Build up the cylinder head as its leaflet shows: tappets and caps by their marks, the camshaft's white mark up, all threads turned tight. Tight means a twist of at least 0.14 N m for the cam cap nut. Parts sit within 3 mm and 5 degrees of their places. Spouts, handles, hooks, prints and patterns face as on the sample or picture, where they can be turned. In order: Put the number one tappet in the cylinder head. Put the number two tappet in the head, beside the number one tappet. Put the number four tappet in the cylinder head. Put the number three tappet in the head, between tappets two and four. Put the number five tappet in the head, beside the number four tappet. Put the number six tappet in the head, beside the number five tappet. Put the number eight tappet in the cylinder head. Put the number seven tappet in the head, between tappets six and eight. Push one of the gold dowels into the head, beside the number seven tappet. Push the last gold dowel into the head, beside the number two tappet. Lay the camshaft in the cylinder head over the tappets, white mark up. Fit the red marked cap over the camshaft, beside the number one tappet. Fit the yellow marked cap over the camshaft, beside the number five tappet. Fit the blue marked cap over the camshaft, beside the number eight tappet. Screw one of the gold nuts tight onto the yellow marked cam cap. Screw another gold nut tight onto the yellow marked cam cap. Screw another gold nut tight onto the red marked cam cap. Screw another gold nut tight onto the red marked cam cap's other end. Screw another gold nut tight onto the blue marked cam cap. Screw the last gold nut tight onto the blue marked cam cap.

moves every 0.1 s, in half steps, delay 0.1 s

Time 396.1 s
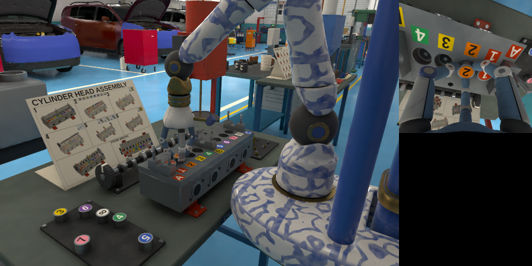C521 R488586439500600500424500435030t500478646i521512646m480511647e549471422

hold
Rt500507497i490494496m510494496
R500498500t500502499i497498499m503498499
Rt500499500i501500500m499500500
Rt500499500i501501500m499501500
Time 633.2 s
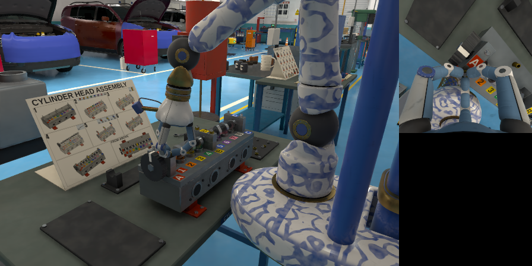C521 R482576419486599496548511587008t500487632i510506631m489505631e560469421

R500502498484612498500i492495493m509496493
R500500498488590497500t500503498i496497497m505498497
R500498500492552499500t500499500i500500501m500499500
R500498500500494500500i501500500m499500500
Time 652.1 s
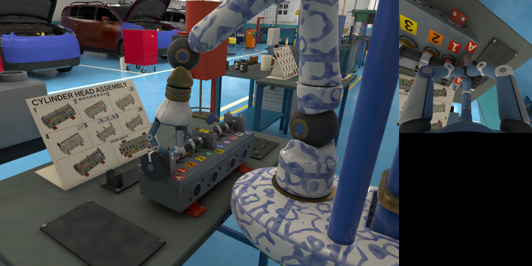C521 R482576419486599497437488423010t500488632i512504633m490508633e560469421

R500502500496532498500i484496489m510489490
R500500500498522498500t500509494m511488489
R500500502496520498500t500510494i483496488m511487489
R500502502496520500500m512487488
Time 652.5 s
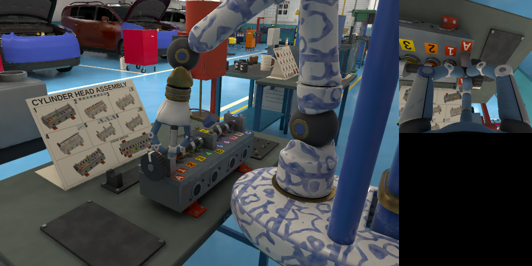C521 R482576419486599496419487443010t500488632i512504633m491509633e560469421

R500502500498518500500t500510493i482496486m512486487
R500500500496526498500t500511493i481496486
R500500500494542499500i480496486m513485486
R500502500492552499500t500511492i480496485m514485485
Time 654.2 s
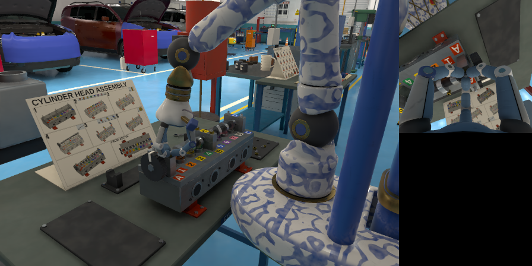C521 R482576419486599496401486505008t500489632i510505632m490507632e560469420

R500502504498520498500t500518486i474491475m521482476
Rt500518485i473491474m521481475
R500502502498504500500i473490473m522481474
Rt500519484m522481473
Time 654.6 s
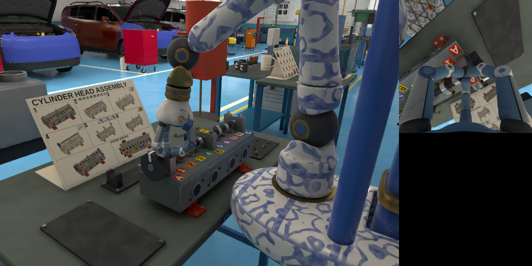C521 R482576419486599496402487515008t500489632i511505632m490507632e560469421

Ri472490472m523481473
Ri473489472m523482473
Rt500510493i485494489m513490489
R500500504t500499500i499500500m501500500
R500498504i501500500m499500500
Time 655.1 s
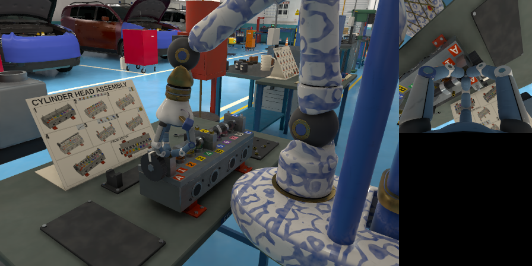C521 R482576419486599495402486515008t500488633i511505633m490507632e560469420

R500494502500502500500i499500500m500499500
R500490502t500499500i500501500m499501500
R500486500t500498500i501501499m498502500
R500488500t500493500i506504500m493504500
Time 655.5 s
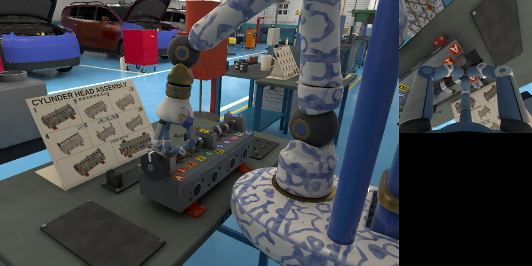C521 R482574419486599496402486516009t500487632i511505633m490507632e561469420

Rt500493500i506504500
Rm495502500
Ri502502500
hold
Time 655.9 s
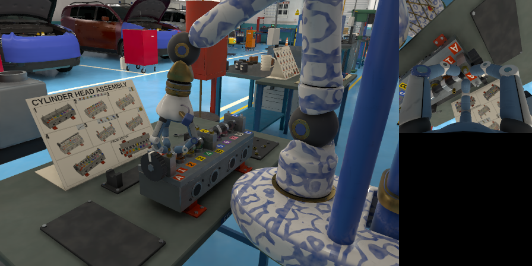C521 R482573419486599496402486516023t500480632i517509633m483510632e562469419

R500482500
R502452502500498500500
R516434520502498498500
R537432544502496498500
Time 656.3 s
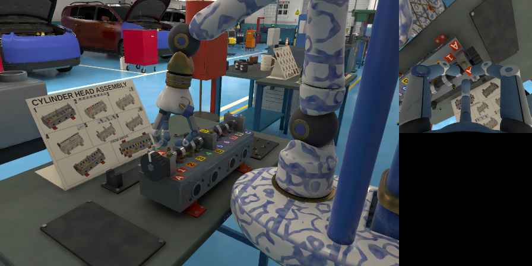C521 R483567420486599496402486515024t500480632i517510633m483510632e564469416

R556440566502494496500
R567452577502494496500
R570466585502494496500
R572474587502494496500
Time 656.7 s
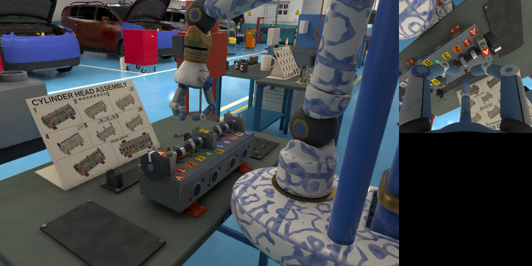C521 R494555434487599496401487511024t500480632i517510633m483510632e573470405

R574478588502494496500e508504483
R574480588502494496500
R572484589504494496500
R574486590504494496500
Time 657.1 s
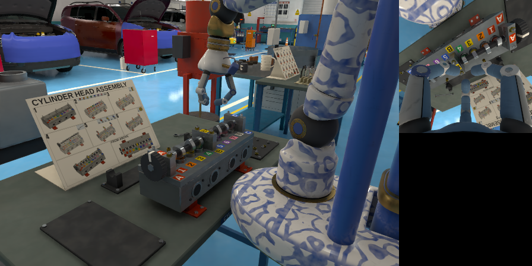C521 R510550453488599496401488506024t500480632i517510633m483510632e576470401

R574486590501494494500
R574486588501494494500
R574490590504494496500
R576492590504494496500
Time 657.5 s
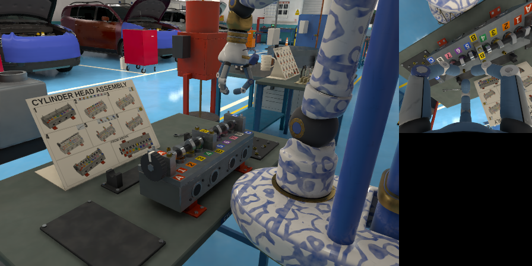C521 R525547471490599497400490501024t500480632i517510633m483510632e575470405

R574498590504494496500
R574508590504494496500
R572522589502494496500
R570536585501494494500
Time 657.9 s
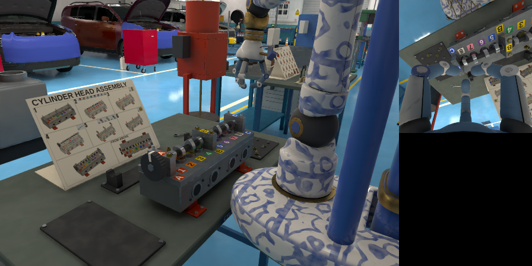C521 R541547490492600498400492497024t500480632i517510633m483510632e572469414

R565554579503494494500
R558570570504494496500
R547588557504494496500
R537600546502494496500
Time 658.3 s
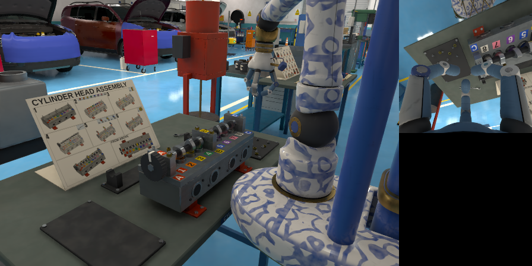C521 R554559506495600498400494492024t500480632i517510633m483510632e569469429

R526608533502494496500
R519614522504494498500
R509616511504492498500
R505616506504492496500e494526569
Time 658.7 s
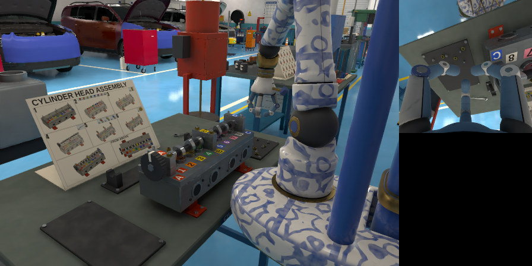C521 R559582512497600499401496488024t500480632i517510633m483510632e565473444

R502612502502494496500e494530569
R500602500502496498500
R500584498502496498500
R500564498
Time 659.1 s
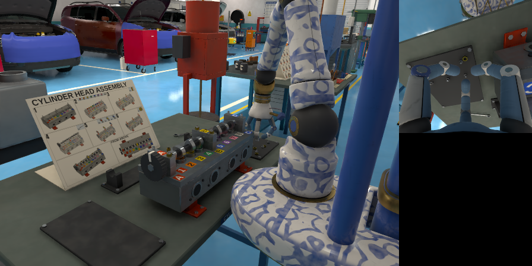C521 R559605513499600499401499483024t500480632i517510633m483510632e563479458

R500538498502498500500
R500516498
hold
hold
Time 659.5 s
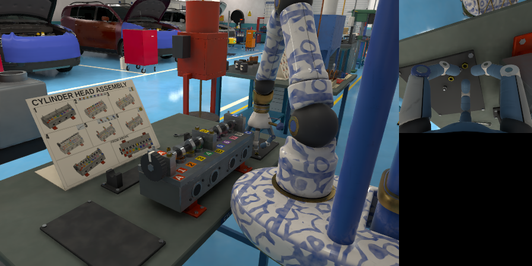C521 R559612512499600500402499482024t500480632i517510633m483510632e562483464

R500502500t500501500i499500500
R500516502500498500500i498499499m501499499
R500532502500496500500t500504499i496498498m504497498
R500536502500496500500t500501500i499500500m500499500
R500532500t500502499i497498499m502498499
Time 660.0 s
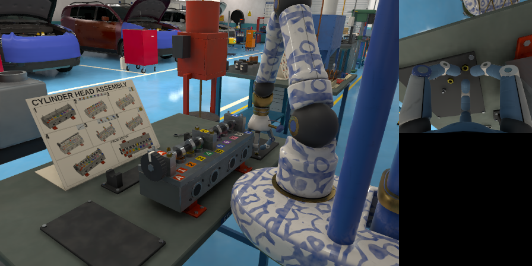C521 R559615513499600500402499481021t500482632i515509632m484510631e562484467

R500518500t500501500i499499501m500500501
R500508500t500504501i497498501m503499502
Ri497498501m503499501
Rt500504501i496498501m504498501
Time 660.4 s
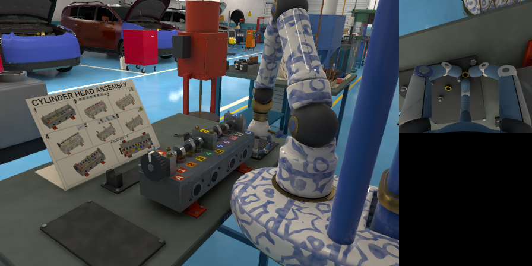C521 R559620513499600500402499480017t500484632i513508632m485508632e562487470

Rt500504500i496498500m504497500
Rt500500499i499499499m501499499
Rt500501498i497498497m503498497
Rt500503497i494497495m506497495
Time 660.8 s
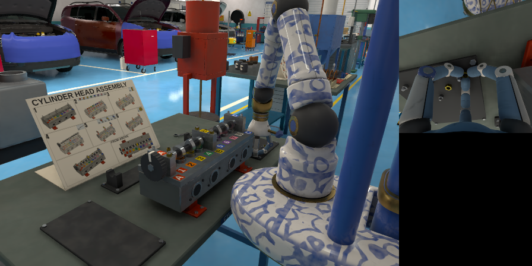C521 R559619513499600500402499480011t500487633i511506633m488507633e562487470

R500498500t500505497i493497495m506496495
R500484500i494497496
R500464500500496500500m505497497
R500444498500482500500m505497497
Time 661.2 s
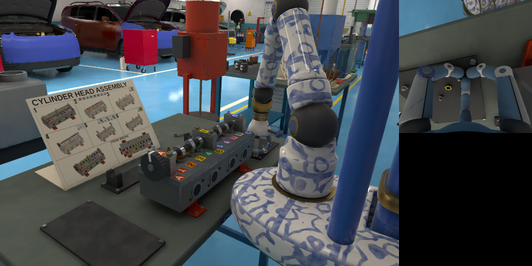C521 R559618513499600500402499480008t500488632i510505631m489507631e562486469

R502428498500468498500
R502410500500458498500
R500398500500452500500
R498392498498448500500
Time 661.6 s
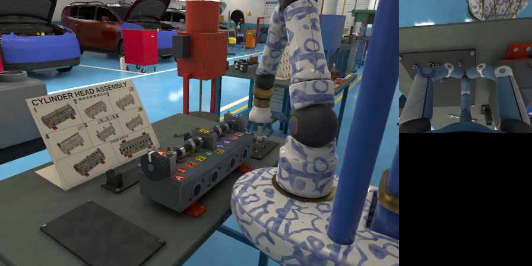C521 R559603513500600500408500460008t500488632i510505631m489507631e565479459

R491392493498448500500
R475400479498448500500
R462410464500448500500
R446426448500446500500
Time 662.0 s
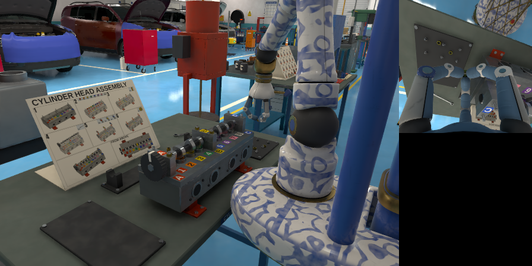C521 R557581511499600500429500429008t500488632i510505631m489507631e568472443

R435442437498446498500
R428460430498446498500
R423472426498448500500
R421482424498448502500
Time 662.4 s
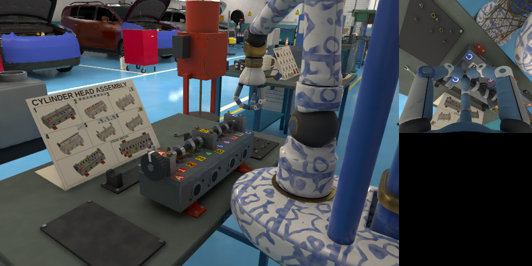C521 R544568498500600501462501407008t500488632i510505631m489507631e567469428

R421488424498448500500
R419494424498446500500
R419498424496446500500
R419500424496448502500
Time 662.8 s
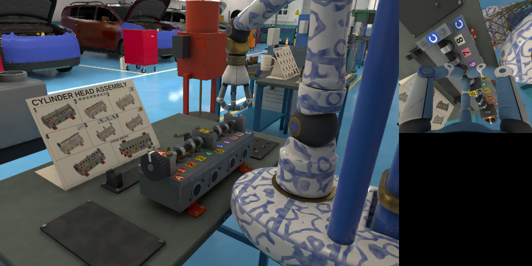C521 R527565482500600501500501400008t500488632i510505631m489507631e568469419

R419502422498448502500
R419502422498448502500
R419502422498448500500
R419502424498446500500
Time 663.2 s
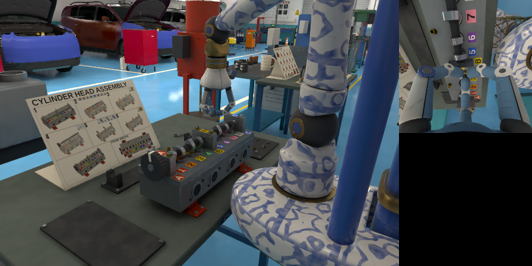C521 R511565465500600500538500408008t500488632i510505631m489507631e567469417

R419502424498446502500
R419504422498448502500
R417504423498448502500
R417506423498448502500
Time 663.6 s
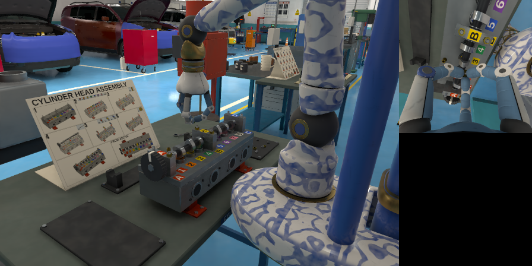C521 R494565449501600500571500429008t500488632i510505631m489507631e563469421

R419508424498448502500
R426510432498452502500
R437512441498460502500
R455518457498470500500
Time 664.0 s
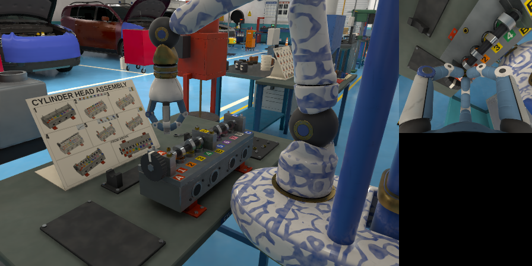C521 R478567433500600500592500460008t500488632i510505631m489507631e552471428

R473522473498478500500t500504497i496497497m504496497
R489516489
R498506496
R500500500500500502500
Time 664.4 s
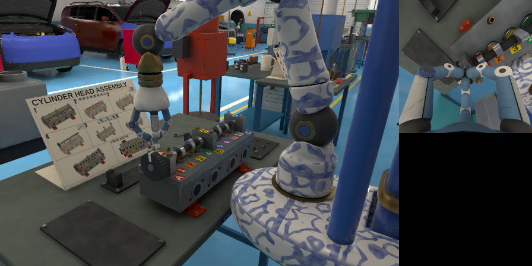C521 R471570427501600499597499476008t500488632i510505631m489506631e545473432

R500500500
R500502500500498500500
R500508500498492500500
R502516500498486500500
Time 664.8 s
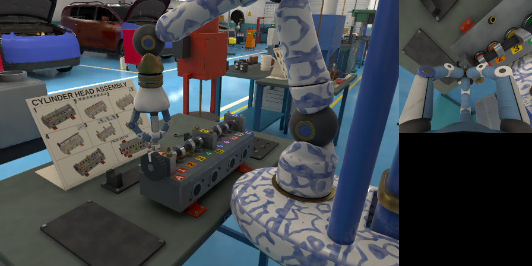C521 R471571427500600499597500476008t500488632i510505631m489506631e545473432

R502516500500482500500
R500514500500482500500
R500512502492488499500
R500510502484496498500e495508529
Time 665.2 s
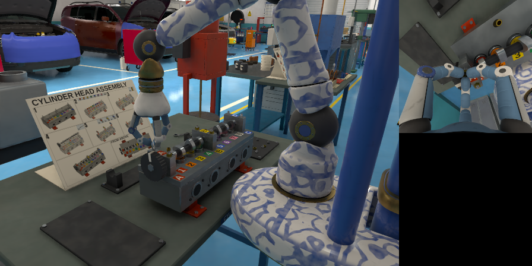C521 R471574427500600499599500488008t500488632i510505631m489506631e544474433

R500508502482500498500e496512541
R500506502482500498500e495514549
R500506500488500499500
R500506500
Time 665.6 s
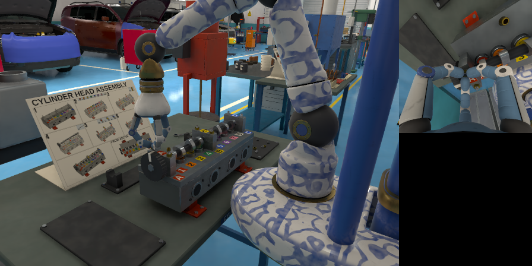C521 R471575427501599487599497490008t500488631i510505631m489506631e543476440

hold
hold
R500506498499546492500t500506497i493495497m507495495
R500506498500592486500t500506496i493495496m508495494
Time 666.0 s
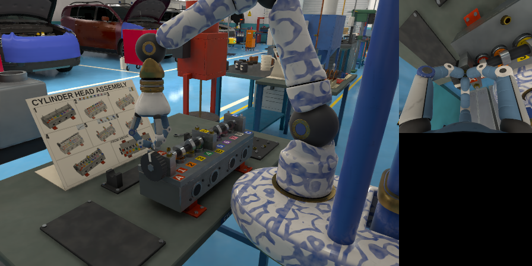C521 R471575427501599485599497490008t500488631i510505631m489506631e544476442

R500506498502612484500
R500504498502614484500
R500504498502614482500
R500504498502614482500
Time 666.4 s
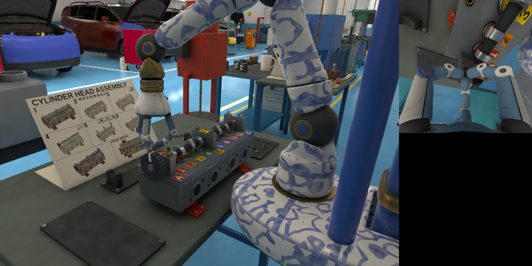C521 R471575427501599484567488427008t500488631i510506631m489506631e543475437

R500504498502614484500
R500504498502614484500
R500504498502614482500
R500504498502614482500
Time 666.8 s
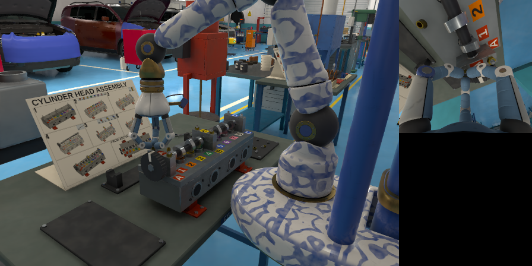C521 R471575427501599484490485402008t500488631i510505631m489506631e543475434

R500504498502614484500t500506497i492495494
R500504498502614484500
R500504498502614482500
R500504500502614482500
